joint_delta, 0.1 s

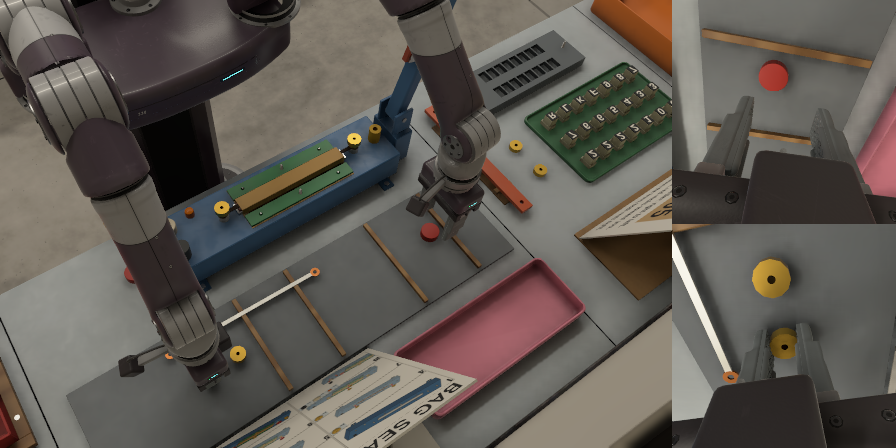R joints 2 48 25 69 0 38 -92, 534 -206 21, 0 -1 -100, 100 1 0, 23. L joints 6 41 23 72 0 44 84, 536 239 83, -1 0 -100, 100 0 -1, 52. Torso joints 682. Base. Camera 868 -244 973, -40 32 -86, 56 83 5

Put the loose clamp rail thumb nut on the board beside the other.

R499489499506500506501514 L499430523567500479501500 B500500500
